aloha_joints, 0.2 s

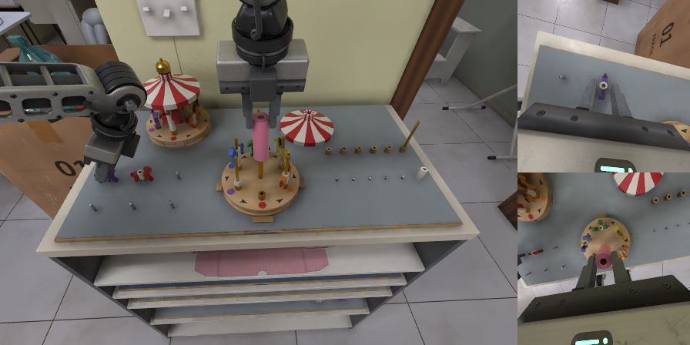R joints 113 15 -104 93 -78 79 74, 458 -15 183, 17 0 -98, 2 -100 0, 27. L joints 93 40 -110 91 -106 96 143, 479 304 47, -1 50 -87, 100 2 0, 26. Torso joints 439. Base. Head -2 48. Camera 119 -2 431, 67 -2 -74, -3 -100 0
[1.614, 0.696, -1.914, 1.584, -1.859, 1.672, 2.500, 0.24, 1.974, 0.270, -1.822, 1.625, -1.358, 1.374, 1.286, 0.24, 0.439, 0.000, 0.000, 0.000, -0.027, 0.838]

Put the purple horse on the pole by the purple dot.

[1.598, 0.690, -1.918, 1.577, -1.869, 1.657, 2.507, 0.24, 1.908, 0.266, -1.870, 1.652, -1.432, 1.303, 1.326, 0.15, 0.440, 0.000, 0.000, 0.000, -0.029, 0.838]
